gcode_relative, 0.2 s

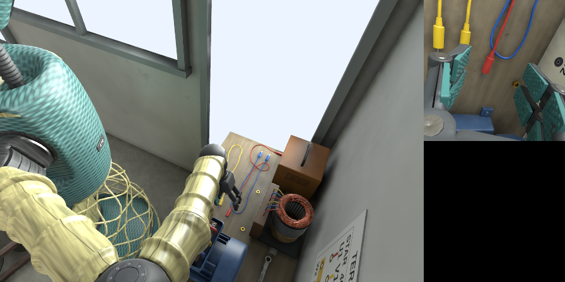R 646 -114 858, 26 -12 -96, 88 -37 28, 65. Camera 582 -552 1709, 0 64 -76, 100 2 2

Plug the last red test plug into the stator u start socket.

G91 G1 X0.3 Y-11.8 Z-26.4 A0.1 B0.1 C-0.7 S31.6
